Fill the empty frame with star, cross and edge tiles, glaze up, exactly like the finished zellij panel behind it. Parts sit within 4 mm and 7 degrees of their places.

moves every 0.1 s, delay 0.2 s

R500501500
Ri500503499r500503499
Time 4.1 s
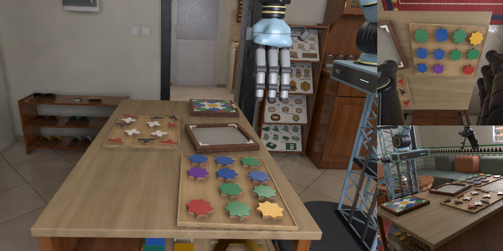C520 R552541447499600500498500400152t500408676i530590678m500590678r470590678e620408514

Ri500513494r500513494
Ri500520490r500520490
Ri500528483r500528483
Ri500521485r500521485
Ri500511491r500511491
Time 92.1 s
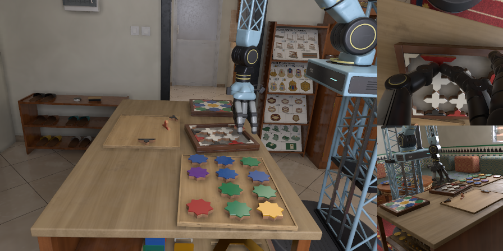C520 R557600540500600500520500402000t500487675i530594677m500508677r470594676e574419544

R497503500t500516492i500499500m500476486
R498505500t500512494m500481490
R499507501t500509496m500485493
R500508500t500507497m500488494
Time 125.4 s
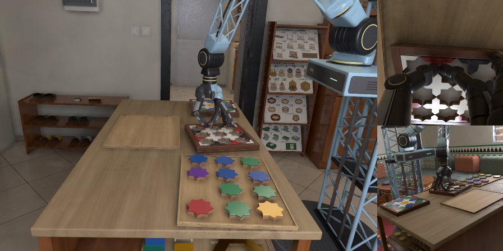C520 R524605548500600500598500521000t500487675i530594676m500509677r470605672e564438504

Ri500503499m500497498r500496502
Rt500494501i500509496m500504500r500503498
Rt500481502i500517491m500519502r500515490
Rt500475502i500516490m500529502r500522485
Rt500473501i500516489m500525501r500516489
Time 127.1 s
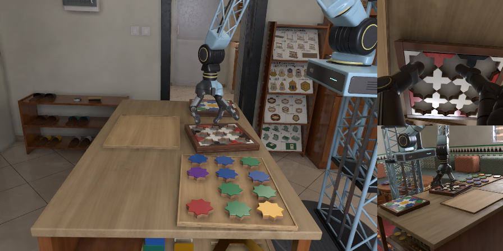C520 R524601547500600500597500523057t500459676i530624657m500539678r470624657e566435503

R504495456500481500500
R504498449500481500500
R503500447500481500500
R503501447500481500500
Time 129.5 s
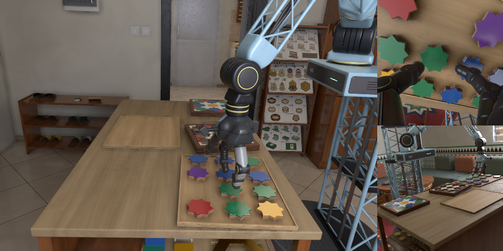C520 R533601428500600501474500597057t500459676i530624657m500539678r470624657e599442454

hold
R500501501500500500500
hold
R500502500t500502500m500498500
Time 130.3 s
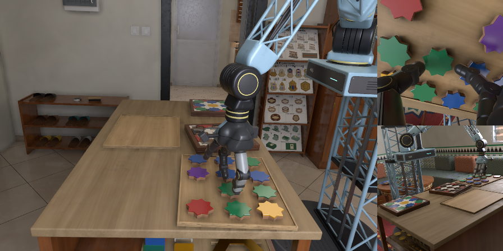C520 R533605427500600500472500596052t500461676i530624657m500536678r470624657e598444453

Rt500504499i500497503m500493498r500499501
Rt500506499i500495504m500491498r500497502
R500503501i500495504r500497503
Rt500506499
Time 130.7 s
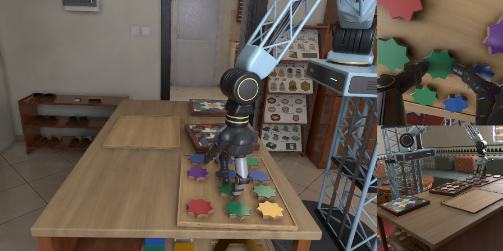C520 R533607426500600500473500596042t500466676i530624658m500531678r470624658e597447452

Rt500506498i500497502m500492498r500495504
Rt500507498i500497503m500491498r500497502
R500503501t500508498i500496503m500490497r500497502
R500502500i500496503m500489497r500496503
R500502500t500507499i500498501m500488497r500495503
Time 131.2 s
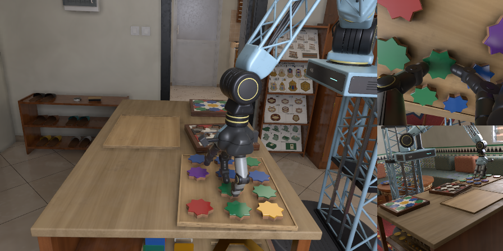C520 R533607426500600500473500596038t500468675i530618663m500529677r470618663e597446452

Rt500507499i500498501m500487497r500495503
R500500500t500508498i500498502m500486496r500497502
R500498500i500497502m500485496r500498502
R500494500t500509498i500496502m500484495r500498502
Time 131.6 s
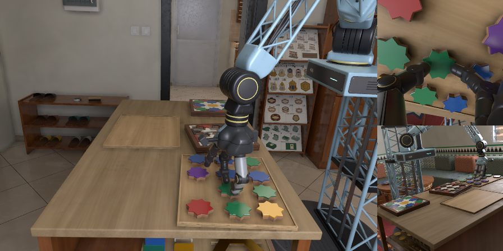C520 R533606426500600500473500596035t500470675i530614665m500529678r470613666e597446452

R500489501t500510497i500496502m500483494r500494504
R499485506t500511497i500493504m500482494r500493504
R498484513500499500500t500512496i500492504m500481493r500492505
R496485526500497500500t500513496i500492504m500480493r500492504
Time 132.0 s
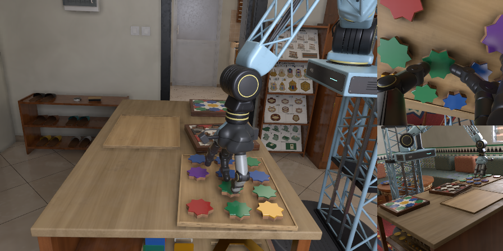C520 R533604426500600500473500596035t500470675i530609668m500528678r470610668e598445452

R494488537500496500500t500514496i500494504m500479493r500493504
R493493547500496500500m500477492r500496502
R492496553500496500500t500515495i500499501m500476491r500499500
R491498556500496499500t500516495m500475491r500501499
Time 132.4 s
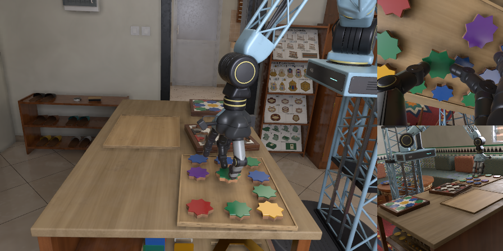C520 R531598436500600500470500595035t500470675i530601673m500528678r470600674e597438459

R491498556500496499500t500517494m500474490
R491499556500496500500t500518494m500473489r500501500
R491499556500496500500
R492500556501496500500t500519493i500498501m500471488r500498501
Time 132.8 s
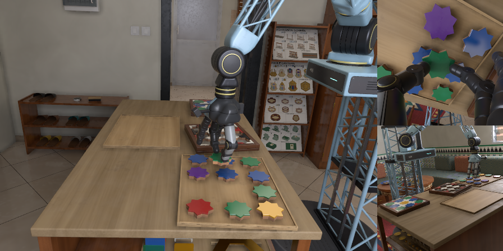C520 R527596458500600500464500593035t500470675i530600674m500528678r470600674e589432472

R492500556501496500500
R491499555500496500500t500521493i500497501m500469487r500497501
R491499556500497499500i500497501m500468487r500497501
R491499556500496499500
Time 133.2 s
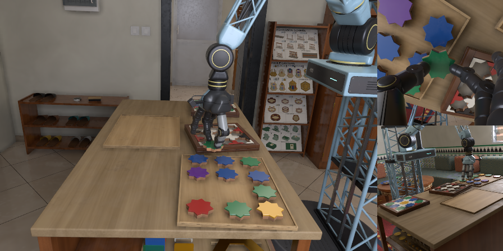C520 R524596482500600500458500591035t500470675i530599674m500528678r470598674e582428486

R492499555500496500500
R492499556500496500500
R491500556501496500500i500499501m500469487r500499501
R491501555501496500500
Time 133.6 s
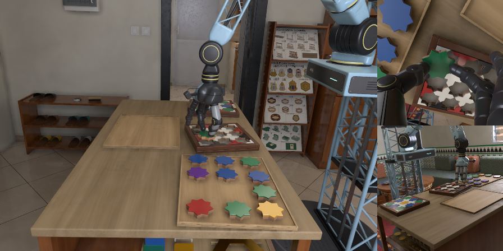C520 R520595505500600500453500588035t500470675i530596675m500528678r470596675e575426502

R491503554500496500500
R492506551500496500500
R493510544500497500500
R495512530500498500500
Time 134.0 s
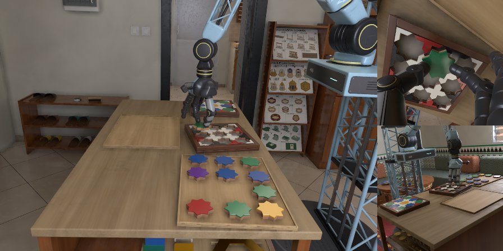C520 R516595528500600500448500585035t500470675i530595676m500528678r470595676e570426518

R498513518500498501500
R499509508
R500504503
hold
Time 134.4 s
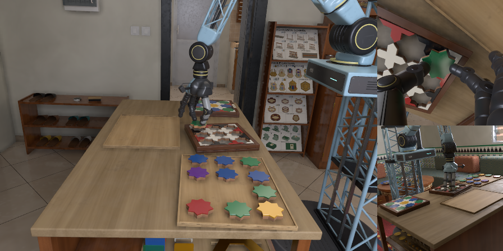C520 R514599542500600500444500583035t500470675i530595676m500528678r470595676e565429528

hold
R501501501
R501502502500499500500
R501503502
R501504501
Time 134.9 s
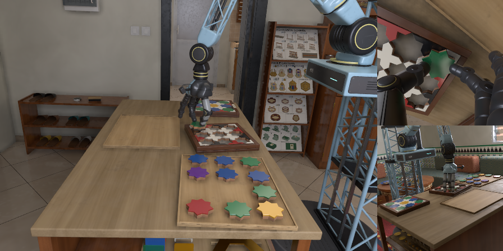C520 R514600543500600500444500583035t500470675i530595676m500528678r470595676e565429529

R501506500
R500507499
R500507500
R500507500500501500500
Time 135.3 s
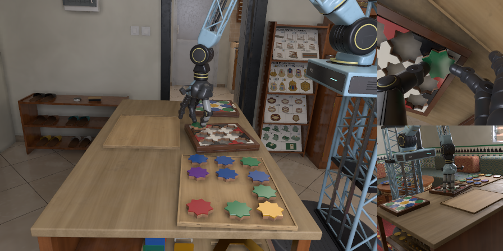C520 R514602543500600500443500582035t500470675i530595676m500528678r470595676e564430530

R500506500
R500505500
hold
hold
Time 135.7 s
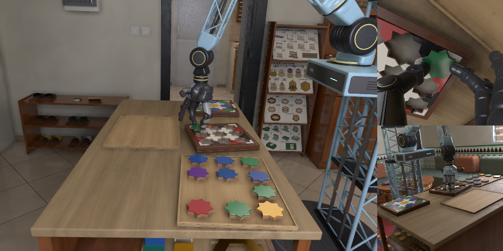C520 R514604543500600500444500583035t500470675i530595676m500528678r470595676e562432530

hold
Rt500518494i500502499m500473489r500503499
Rt500507497i500514492m500488495r500514492
Rt500494500i500524486m500505500r500517491
Rt500489501i500521486m500512501r500520487
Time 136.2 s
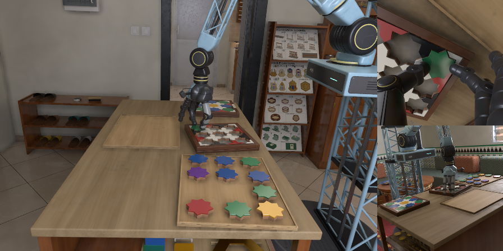C520 R514604543500600500444500583035t500470675i530596676m500528678r470597676e562432530

Rt500487501i500515489m500514501r500517488
Rt500488501i500505496r500512490
Rt500494500i500508493m500507500r500507494
Rt500499500i500505496m500505501
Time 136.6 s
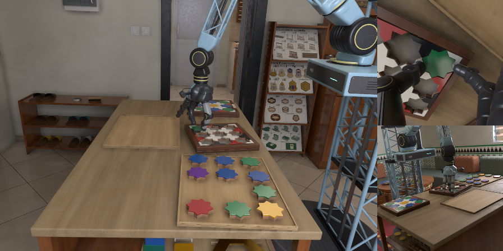C520 R514604543500600500444500583054t500460676i530619662m500537678r470620661e562432530

R500501500r500505496
R500500500t500502500
R500497500m500502500r500502498
R500493500i500502498m500499500
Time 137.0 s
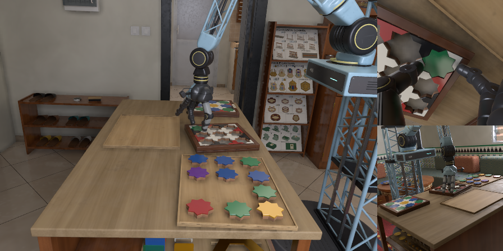C520 R514604543500600500444500583061t500457676i530623658m500541678r470624658e562432530

R501489497m500497500
R503487492m500497500
R506486482500501499500
R510488471
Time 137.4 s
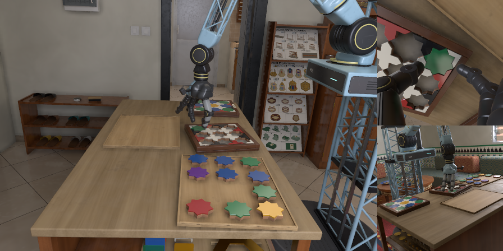C520 R514601542500600500444500583060t500458676i530623659m500541678r470625657e564430529

R514493461500501500500
R516497454500502500500
R518500450
R518502448500501500500
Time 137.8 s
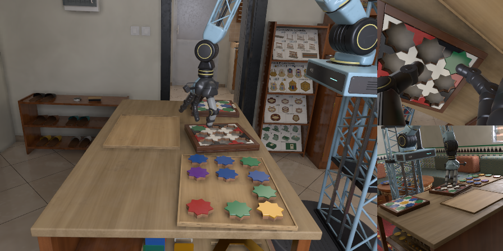C520 R519596529500600500446500584059t500458676i530623659m500540678r470625657e569425521

R519502448500501500500
R519502449500502500500
R518502449
R518502449500501500500
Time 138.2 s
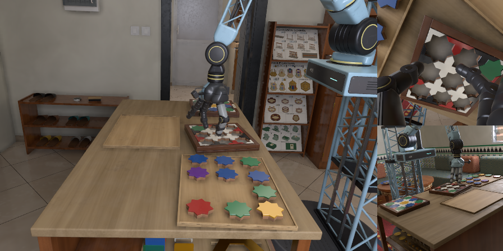C520 R527596508500600500448500585059t500458676i530623659m500540678r470625657e575424507

R518502449500501500500
R519502448500501500500
R518502448500501500500
R518502449500502500500
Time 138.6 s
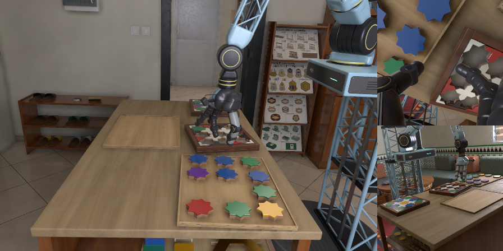C520 R534597486500600500449500586059t500458676i530623659m500540678r470625657e583424492

R518502449
R518503449499501500500
R518503449499501500500
R518502449
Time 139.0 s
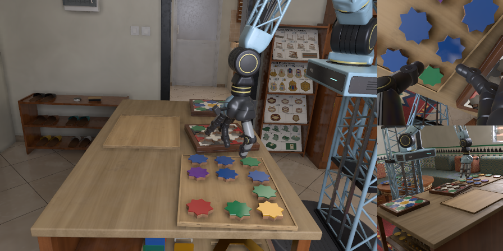C520 R542597464500600501451499587059t500458676i530623659m500540678r470625657e592426477

R518502448500501500500
R519504449500502500500
R517508452
R515510456499501500500
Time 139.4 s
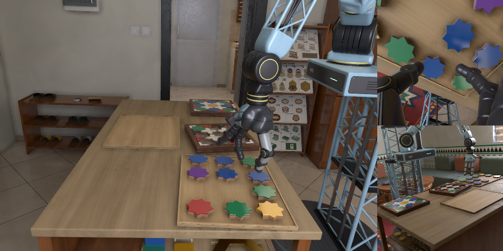C520 R550598443500600500453500588059t500458676i530623659m500540678r470625657e602428465

R512513466
R508515477500501500500
R504513488
hold
